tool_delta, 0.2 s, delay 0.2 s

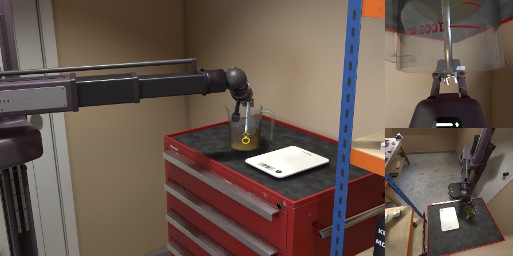R 180 467 1661, 28 61 74, -94 1 35, 16. Camera 614, -1 31 95, 100 3 0

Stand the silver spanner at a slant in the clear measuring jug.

R504502505500505500484
